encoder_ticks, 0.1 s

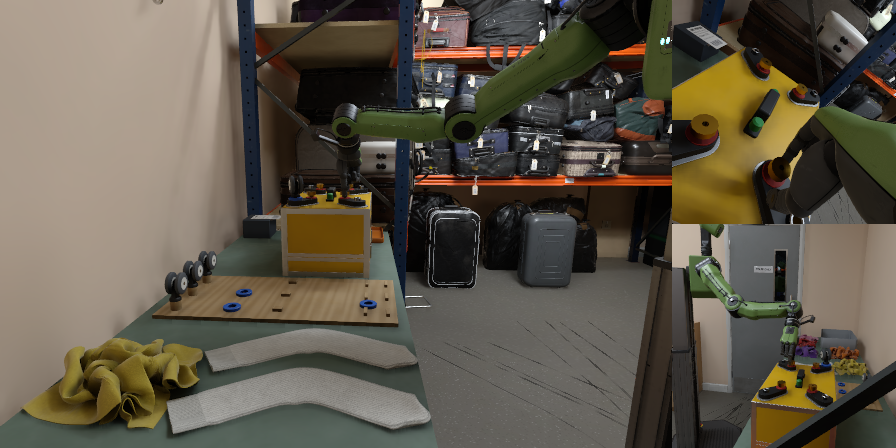R joints 33 46 52 -94 87, 438 -661 238, 0 0 -100, -44 -90 0, 19, tips 15 25 124, 15 74 126, 7 44 74, -10 40 66. Torso joints 890. Base. Camera 818 463 391, -29 -93 -20, -95 30 0
2427,2576,2645,981,3036,19,15,25,124,15,74,126,7,44,74,-10,40,66,890,0,0,2048

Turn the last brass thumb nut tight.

2424,2572,2655,938,3048,15,15,25,124,15,65,125,7,44,74,-10,40,66,890,0,0,2048
